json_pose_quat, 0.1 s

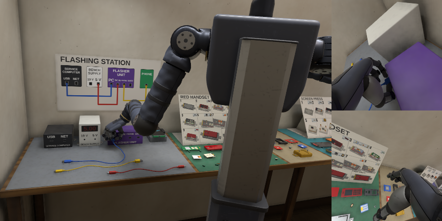R 492 -130 1116, 0 0 -100, 100 0 0, 96, tips 15 -12 123, 21 106 124, 4 106 125, -13 107 122, -28 104 102. L 288 581 833, 3 1 -100, 47 -88 1, 10, tips 20 -28 108, 20 -62 108, 6 -46 63, -10 -43 56, -22 -41 51. Base. Camera -783 142 1341, 95 15 -27, 18 -98 8
{"right": {"position": [0.492, -0.130, 1.116], "rotation": [0.001, -0.708, -0.706, 0.001], "gripper": 0.096, "thumb": [0.015, -0.012, 0.123], "index": [0.021, 0.106, 0.124], "middle": [0.004, 0.106, 0.125], "ring": [-0.013, 0.107, 0.122], "little": [-0.028, 0.104, 0.102]}, "left": {"position": [0.288, 0.581, 0.833], "rotation": [0.001, -0.971, -0.240, -0.016], "gripper": 0.010, "thumb": [0.020, -0.028, 0.108], "index": [0.020, -0.062, 0.108], "middle": [0.006, -0.046, 0.063], "ring": [-0.010, -0.043, 0.056], "little": [-0.022, -0.041, 0.051]}, "base": [0.000, 0.000, 0.000]}

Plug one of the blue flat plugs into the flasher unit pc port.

{"left": {"position": [0.289, 0.581, 0.834], "rotation": [0.001, -0.971, -0.239, -0.018], "gripper": 0.018, "thumb": [0.018, -0.023, 0.107], "index": [0.019, -0.069, 0.107], "middle": [0.006, -0.045, 0.069], "ring": [-0.010, -0.040, 0.059], "little": [-0.022, -0.040, 0.055]}}
